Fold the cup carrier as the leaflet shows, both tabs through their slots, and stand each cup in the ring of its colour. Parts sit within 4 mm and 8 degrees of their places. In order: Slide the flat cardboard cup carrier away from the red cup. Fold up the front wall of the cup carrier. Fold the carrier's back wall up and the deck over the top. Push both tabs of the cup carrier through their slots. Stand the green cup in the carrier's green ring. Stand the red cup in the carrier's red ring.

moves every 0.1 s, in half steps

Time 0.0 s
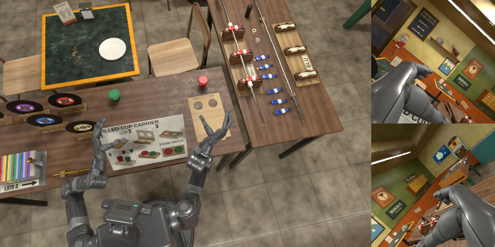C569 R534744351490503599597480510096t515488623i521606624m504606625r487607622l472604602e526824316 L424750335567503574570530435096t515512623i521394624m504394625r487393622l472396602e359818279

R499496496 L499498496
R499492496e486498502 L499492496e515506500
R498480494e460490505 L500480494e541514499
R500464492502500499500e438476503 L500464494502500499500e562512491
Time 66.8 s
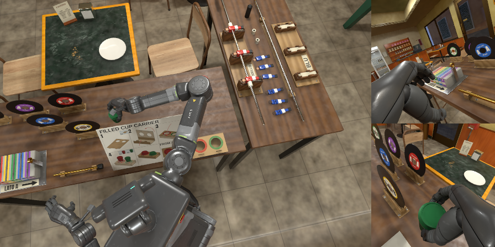C569 R410792371465590474440500580054t515512624i524581625m506581625r490543556l478542551e518729373 L360796264460577550578557475066t514494624i521413625m504413625r488412622l473410609e426805166

hold
B499499500
B496496497
B490490491
B483482485
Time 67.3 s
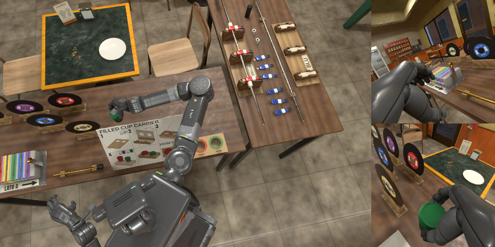C569 R413792373465590474441500581054t515512624i524581625m506581625r490543556l478542551e522729374 L362797266461577551578557474066t514494624i521413625m504413625r488412622l473410609e428805167

B475474479
B468467474
B463463470
B459458466
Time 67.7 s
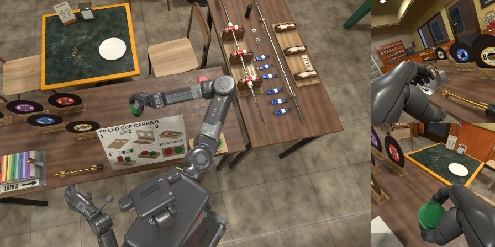C569 R441792381463590477447500585054t515512624i524581625m506581625r490543556l478542551e549729374 L382796279465577554576557469066t515494624i521413625m504413625r488412622l473410609e440805176

B455455463
B453454461
B452453460
B453453461
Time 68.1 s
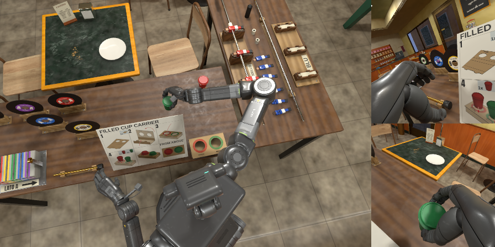C569 R485792391460590481457500590054t515512624i524581625m506581625r490543556l478542551e591729371 L414796296471577557572557460066t514494624i521413625m504413625r488412622l473410609e459805186

B454454462
B457458465
B461462468
B466466472
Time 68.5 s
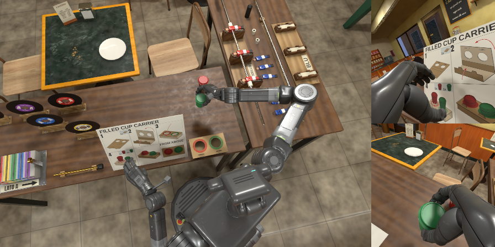C569 R527792394458590486467500594054t515512624i524581625m506581625r490543556l478542551e629729363 L447796307477577560567557453066t514494624i521413625m504413625r488412622l473410609e479805194

B472471476
B479478482
B486486488
B494493494
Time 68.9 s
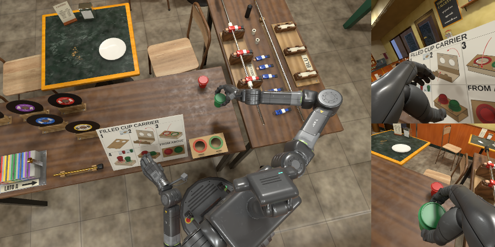C569 R549792394457590488473500596054t515512624i524581625m506581625r490543556l478542551e649729358 L464796312481577561564557449066t515494624i521413625m504413625r488412622l473410609e489805197

hold
hold
hold
hold
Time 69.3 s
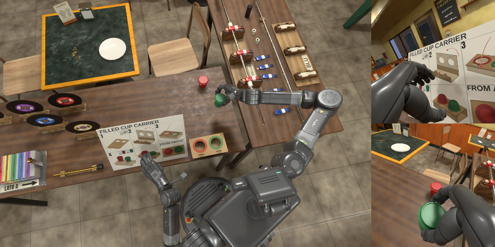C569 R548792395458590488473500596054t515512624i524581625m506581625r490543556l478542551e650729357 L463797313481577561564557449066t514494624i521413625m504413625r488412622l473410609e490805197

hold
hold
hold
hold
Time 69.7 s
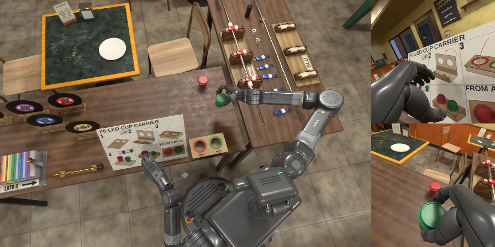C569 R550792395458590488473500596054t515512624i524581625m506581625r490543556l478542551e651729357 L464796313481577561564557448066t514494624i521413625m504413625r488412622l473410609e490805198

R493512460500490500500
R491526422500478500500
R490534397500472500500
R490532397500472500500
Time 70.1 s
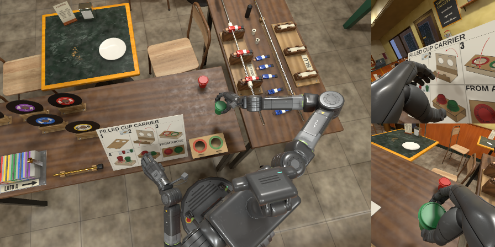C569 R548796382459590484462500593054t515512624i524581625m506581625r490543556l478542551e652731356 L464796313481577561564557448066t514494624i521413625m504413625r488412622l473410609e490805198

R488534396500472500500
R486534398499470498500
R486534398499470498500t502512499i499494500m500495500
R487532402500472500500
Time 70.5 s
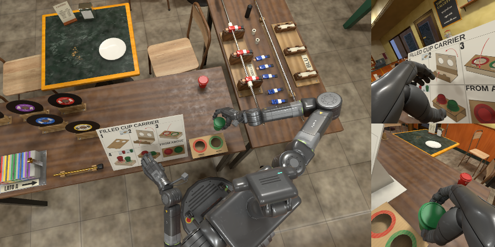C569 R547803361464590476444500583054t515512624i524581625m506581625r490543556l478542551e652733356 L464796313481577561564557449066t514494624i521413625m504413625r488412622l473410609e490805198

R489528416498476501500
R491522430498482501500
R493516452500486500500e481502514
R495510468500490500500e484498511
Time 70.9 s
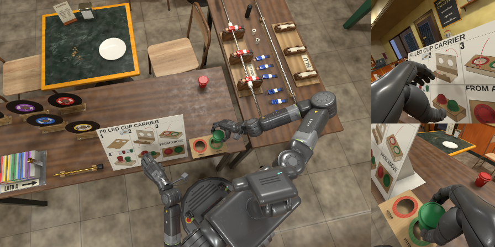C569 R546808347467590471434500575054t516513624i523581625m506581625r490543556l478542551e649735359 L464796313481577562564557449066t515494624i521413625m504413625r488412622l473410609e490805198

R496504485e489500505
Re500504500
R498498499
hold
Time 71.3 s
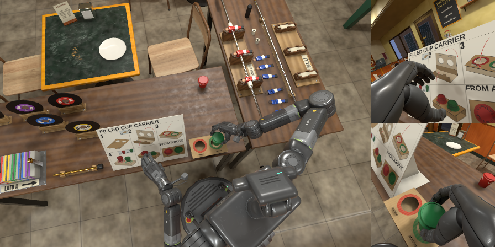C569 R545809345468590470432500573054t516513624i523581625m506581625r490543556l478542551e648735359 L464796313481577561564557449066t514494624i521413625m504413625r488412622l473410609e490805198

hold
R495522497510500497500
R492544494519500495500
R494556493515500496500t500512499 L498500501
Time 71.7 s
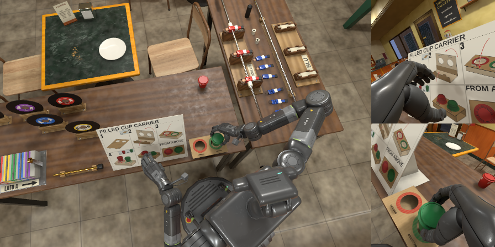C569 R545813344469592476432497573054t516513624i523581625m506581625r490543556l478542551e644737362 L464796313481577562564557449066t514494624i521413625m504413625r488412622l473410609e490805198

R495554497
R498546501502500499500
R498532501t500509499i499495499m500496499
R500518500t500503500i500498500m500499500
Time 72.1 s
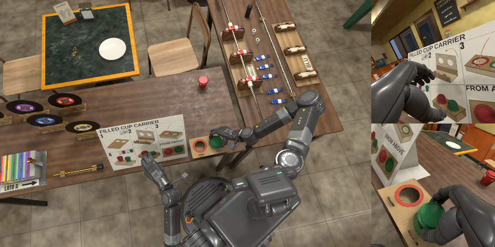C569 R544822344470593479432495573054t516513624i523581625m506581625r490543556l478542551e640742364 L464796313481577561564557448066t514494624i521413625m504413625r488412622l473410609e490805198

R500508500t500499500i500501500m500501500
R498502501t500499500i500502500
Rt500498500i500502500m500502500
Rt500498500i500502500m500503500
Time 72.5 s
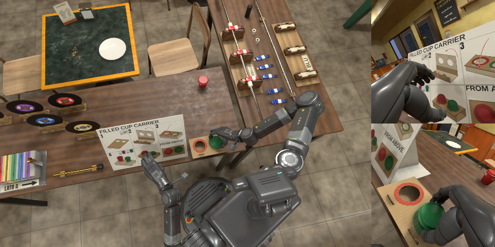C569 R545823344470593479432495573058t516510624i523583625m506583626r490543556l478542551e640743364 L464796313481577562564557449066t514494624i521413625m504413625r488412622l473410609e490805198

Rt500494500i500505500m500506500r500499501l500499501
Rt500494500i500506500m500507500r500499502l500500503
Rm500505500r500498506l500499504
Rr500499504l501498506
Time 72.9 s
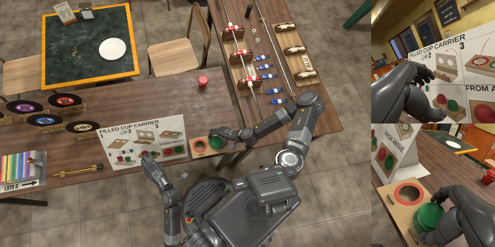C569 R545823344470593479432495573070t516505624i523589625m506590626r490542558l478541554e640743364 L464796313481577562564557449066t514494624i521413625m504413625r488412622l473410609e490805198

R503476503t500496500i500504500m500503500r500499507
R510434512m500503500r500499505l501500502
R508416535501506502500m500503500l500500502
R502434566499518504500r500500502
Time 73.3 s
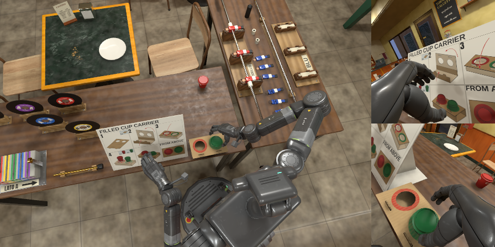C569 R546814347469593479433494574077t516501624i523593625m506593626r490540565l478540558e646738360 L464796313481577562564557449066t514494624i521413625m504413625r488412622l473410609e490805198

R493468593495526505500
R487490611495532505500
R483500617495532505500l501499501
R482504615495532505500
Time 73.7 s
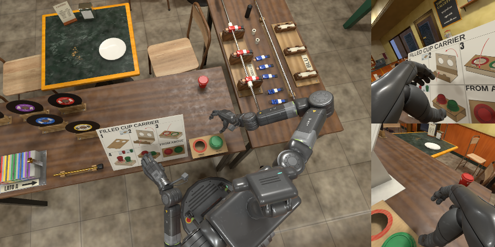C569 R544810368462591483449494586077t515501624i523593625m506593626r490540566l478539559e646736360 L464796313481577561564557449066t514494624i521413625m504413625r488412622l473410609e490805198

R484504614498532507500
R486502614498532507500e468502519
R484502614498534507500e463500523
R483502613497534505500e459502524
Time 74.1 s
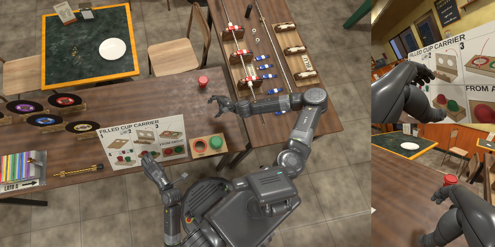C569 R541810391455589490469495595077t515501624i523593625m506593626r490540566l479539560e640736364 L464796313481577561564557449066t514494624i521413625m504413625r488412622l473410609e490805198

R483504613497532505500e453502525
R483502613497532505500
R483502613498532507500
R483502613498534507500
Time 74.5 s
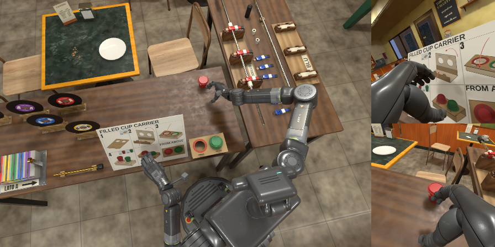C569 R537811414450587498491497600077t515501624i523593625m506593626r490540566l479539560e631737369 L464796313481577561564557449066t514494624i521413625m504413625r488412622l473410609e490806198

R485504610498532507500
R484500608497532505500
R486500593497528505500e434504518
R490500567499520502500
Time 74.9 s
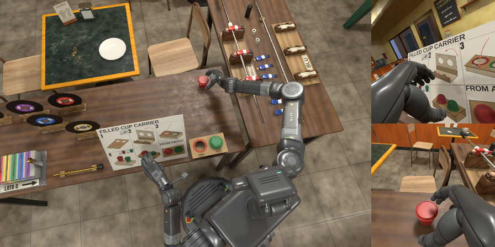C569 R534812436447584507512500599077t515501624i523593625m506593626r490540566l479539560e619739373 L464796313481577561564557448066t514494624i521413625m504413625r488412622l473410609e490805198

R494500539501512502500
hold
hold
hold
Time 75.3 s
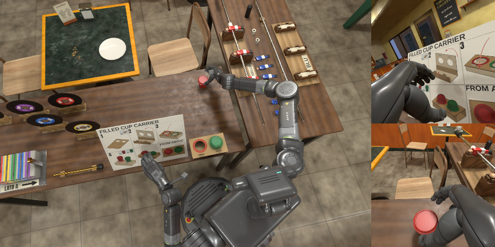C569 R533812441446584510518500598077t515501624i523593625m506593626r490540566l479539560e615739373 L464796313481577561564557448066t514494624i521413625m504413625r488412622l473410609e490805198

R499496498
R498500499
R492520500500508500500
R485540500500514500500
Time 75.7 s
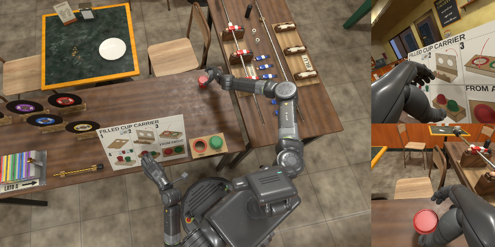C569 R533815441447584511521500598077t515501624i523593625m506593626r490540566l479539560e614740373 L464796313481577561564557448066t514494624i521413625m504413625r488412622l473410609e490805198

R483546498500512500500
R486538502500508500500t500503500i500498500m500497500
R490530501t500509500i500492500m500492500
R492522500t499513500i500488500m500488500
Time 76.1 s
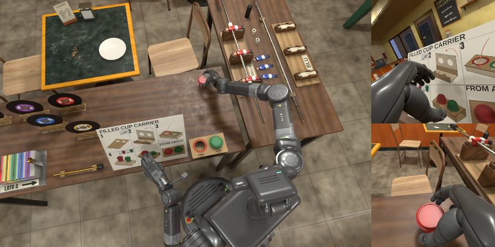C569 R530823442447584514526500597068t516506624i523588625m506588626r490540566l479539560e608746373 L464796313481577561564557448066t514494624i521413625m504413625r488412622l473410609e490805198

R496510499t499512500i500488500m500488500
Rt500503500i500499500m500499500l500500499
Rt501506500i500499500m500500499r500500498l500501498
Rt501511500i500497500m500498499r500500497l501500497
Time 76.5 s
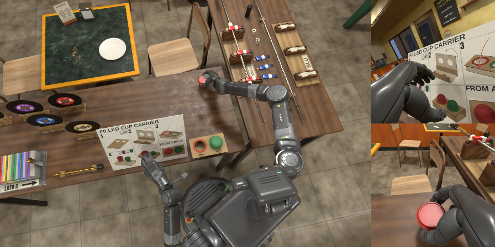C569 R530824442447584514525500597058t515511624i524584625m506583625r490540565l478539559e607747373 L464796313481577561564557448066t514494624i521413625m504413625r488412622l473410609e490805198

Rt501510499m500496499l501501497
Rt500511499i499492499m500494499r500500497
Rm500493499r500500497l501500497
Ri499491499l500500498
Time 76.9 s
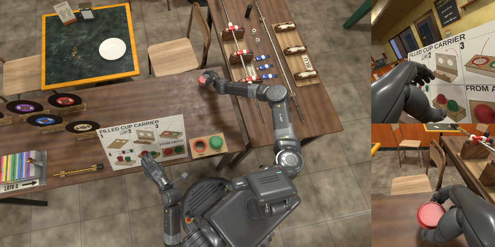C569 R530824442447584514525500597055t515513624i523583625m506582625r490540561l479540555e607747373 L464796313481577561564557448066t514494624i521413625m504413625r488412622l473410609e490805198

R499496498r500500497l500500498
Rt501511499i500493500l500500498
hold
Rr500501497l500501498
hold
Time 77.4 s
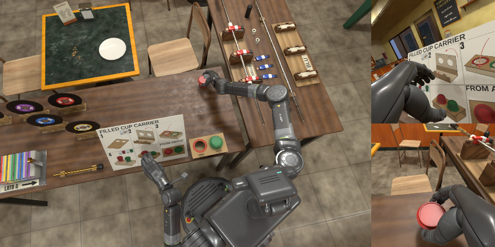C569 R530824442447584514525500597055t515513624i524583625m506582625r490540559l479540553e607747373 L464796313481577561564557448066t514494624i521413625m504413625r488412622l473410609e490805198

R499494498
R499490498
R500472484500496500500r500501499l500501499
R497446459500488500500e538462502
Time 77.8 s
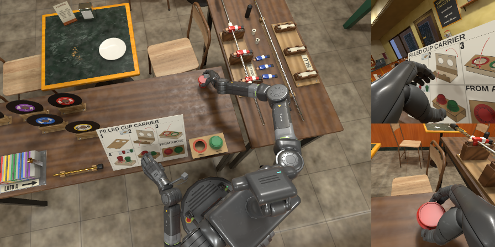C569 R530822441447584513525500597055t515513624i524583625m506582625r490541557l478541552e608746373 L464796313481577561564557448066t514494624i521413625m504413625r488412622l473410609e490805198

R495442429500480500500
R494460402500472500500i499493500r499501499
R493482386500466500500
R490488382500464500500
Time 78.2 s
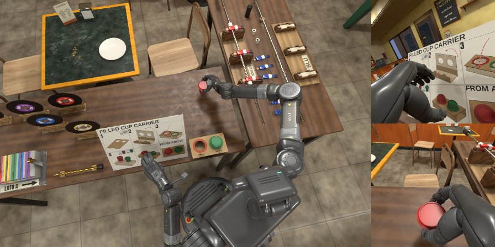C569 R529814423446584504508500600055t515513624i524583626m506582625r490542556l478542551e620740372 L464796313481577561564557448066t514494624i521413625m504413625r488412622l473410609e490805198

R490490382500464500500e542490488
R488490381500464500500e535488490
R488492381500464500500
R490494380498464501500
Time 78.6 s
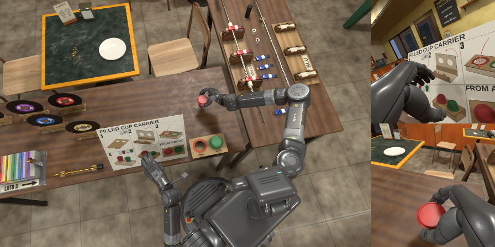C569 R527812400446584491483499599055t515513624i524583626m506582625r489543556l478542551e627739370 L464797313481577561564557448066t514494624i521413625m504413625r488412622l473410609e490806198

R490490382498466501500
R488490383500466500500
R488492383500464500500e507498496
R488492383499464498500e500496500
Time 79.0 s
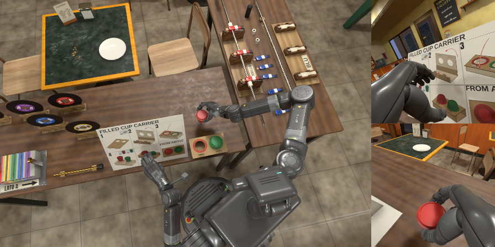C569 R525811376450584479460499592055t515513624i524583626m506582625r489543556l478542551e631739368 L464796313481577561564557448066t514494624i521413625m504413625r488412622l473410609e490805198

R488490383499466498500e494500502
R488492381498466501500e491502505
R488492391498466501500
R490492405498470501500
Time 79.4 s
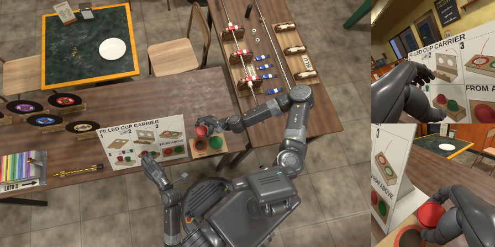C569 R524809352457584467440500580055t515513624i524583626m506582625r489543556l478542551e629739369 L464796313481577561564557448066t514494624i521413625m504413625r488412622l473410609e490805198

R492494427500478500500
R494496450500486500500
R496496470500490500500
hold
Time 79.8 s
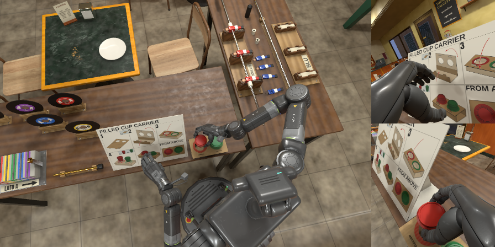C569 R523808341461584463431500573055t515513624i524583626m506582625r489543556l478542551e626740370 L464796313481577561564557449066t514494624i521413625m504413625r488412622l473410609e490805198

R499500496
hold
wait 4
R498500501
hold
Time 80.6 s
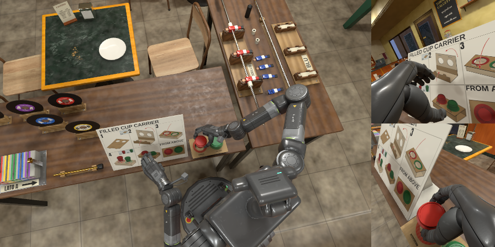C569 R523809340461584462431500572055t515513624i524583626m506582625r489543556l478542551e626741370 L464796313481577561564557449066t514494624i521413625m504413625r488412622l473410609e490805198

hold
hold
R497520497
R495540495
R495554495
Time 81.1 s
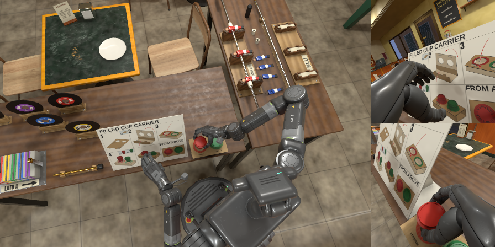C569 R522813340461584462431500572055t515513624i524583626m506582625r489543556l478542551e625743370 L464796313481577562564557449066t514494624i521413625m504413625r488412622l473410609e490805198

R498554499e487532497
R500544500
R500532500t502508500i499495500m500496500
R498518501t501503500i500498500m500499500
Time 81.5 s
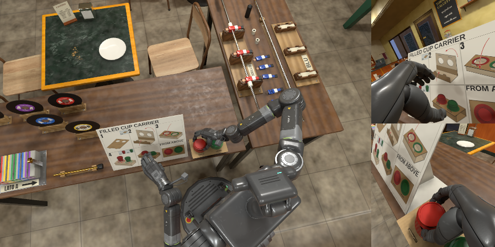C569 R522822340461584462431500572055t515513624i524583626m506582625r489543556l478542551e623749369 L464796313481577561564557448066t514494624i521413625m504413625r488412622l473410609e490805198

R499510498t500499500i500501500m500501500
R498502501t499499500i500501500
Rt499499500i500502500m500502500
Rt500498500i500502500m500503500
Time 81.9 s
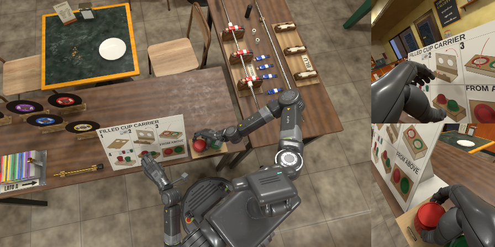C569 R522823340461584462431500572059t515510624i524585626m506583625r489543556l478542551e623750369 L464796313481577561564557449066t514494624i521413625m504413625r488412622l473410609e490805198

Rt500494500i500506500m500506500r500499501l500499501
Rt500492500r501497503
Rt500495500i500503500m500504500r500498506l501498505
Rl501499504
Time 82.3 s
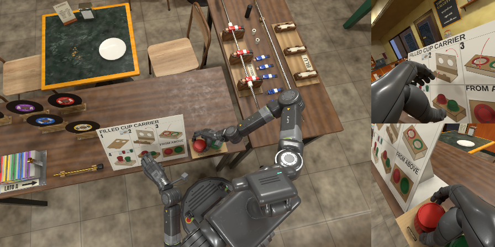C569 R522823340461584462431500572071t515504625i524590626m506589625r490540559l478540553e623750369 L464796313481577561564557449066t514494624i521413625m504413625r488412622l473410609e490805198

R505478505t500497500i500503500m500504500r500500503
R514440513m500504500r500500502l501499504
R520410521t500497500r500500502l501499504e541430499
R525398524r500500502e550422492
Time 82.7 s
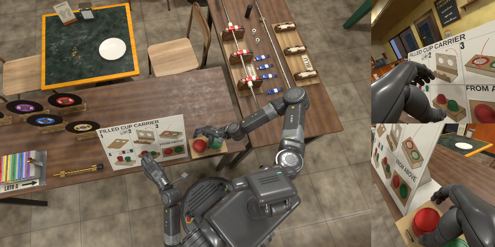C569 R524814342461584462431500572077t515501625i524593626m506593625r490540563l479539558e627743369 L464796313481577562564557449066t514494624i521413625m504413625r488412622l473410609e490805198

R533410530500506500500r500500502e557438480
R545434542500518500500r500500502e572458470
R559458554500528500500r500500502
R567474562500534500500
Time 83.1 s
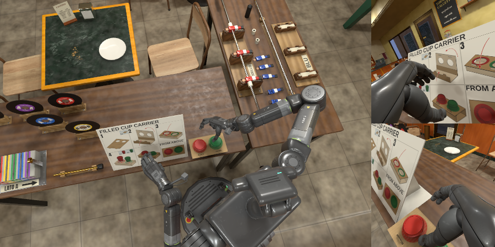C569 R533799350457584467439500579078t515500625i524593626m506593625r490540565l479539559e641733364 L464796313481577561564557449066t514494624i521413625m504413625r488412622l473410609e490805198

R571480568500536500500
R571484568499536498500
R571484570499536498500
R571486568500536500500
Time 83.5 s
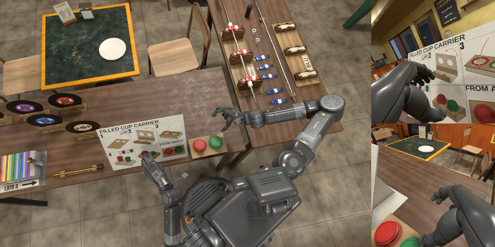C569 R547796364450584478460500592078t515500625i524593626m506593625r490540566l479539559e656733352 L464796313481577562564557449066t514494624i521413625m504413625r488412622l473410609e490805198

R554488553500530500500
R528494527
hold
hold
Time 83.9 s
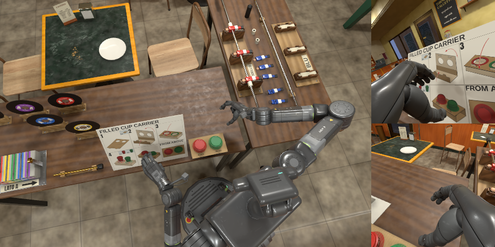C569 R555795372448584485473500596078t515500625i524593626m506593625r490540566l479539559e662733346 L464796313481577562564557449066t514494624i521413625m504413625r488412622l473410609e490805198

hold
hold
hold
R496498499
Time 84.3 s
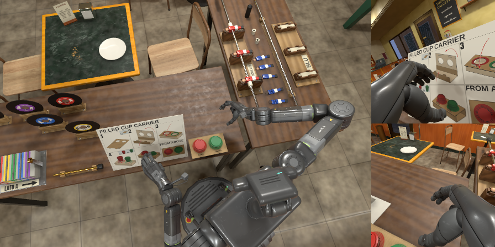C569 R555795372448584485473500596078t515500625i524593626m506593625r490540566l479539559e662733346 L464796313481577561564557449066t514494624i521413625m504413625r488412622l473410609e490805198

hold
hold
hold
hold
